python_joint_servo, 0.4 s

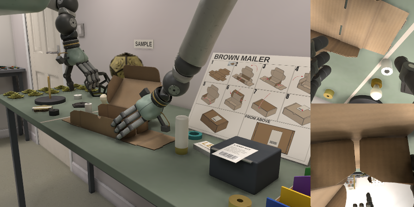R joints 60 63 -117 106 -12 13 -55, 360 -160 38, 5 74 -67, -100 7 0, 126, tips 0 -81 141, 23 76 146, 0 67 146, -23 66 146. L joints 82 38 -107 127 -67 -25 94, 386 112 139, 13 -13 -98, -16 98 -15, 89, tips 0 54 145, 23 -52 146, 0 -52 146, -23 -52 146. Torso joints 873. Base. Camera -326 -729 322, 80 56 -23, 57 -82 0
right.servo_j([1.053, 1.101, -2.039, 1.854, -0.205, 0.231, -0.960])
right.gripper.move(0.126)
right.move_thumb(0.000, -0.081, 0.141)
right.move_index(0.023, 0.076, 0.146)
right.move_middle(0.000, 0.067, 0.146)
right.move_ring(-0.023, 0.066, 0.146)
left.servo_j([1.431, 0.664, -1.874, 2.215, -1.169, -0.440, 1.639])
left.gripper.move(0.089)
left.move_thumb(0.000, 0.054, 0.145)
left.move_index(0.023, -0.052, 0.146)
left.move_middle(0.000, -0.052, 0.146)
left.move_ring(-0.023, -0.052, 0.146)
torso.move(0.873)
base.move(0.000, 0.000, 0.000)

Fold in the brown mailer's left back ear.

right.servo_j([1.050, 1.099, -2.041, 1.851, -0.203, 0.228, -0.967])
right.gripper.move(0.115)
right.move_thumb(0.000, -0.070, 0.145)
right.move_index(0.023, 0.076, 0.145)
right.move_middle(0.000, 0.057, 0.149)
right.move_ring(-0.023, 0.055, 0.148)
left.servo_j([1.434, 0.678, -1.871, 2.135, -1.224, -0.288, 1.657])
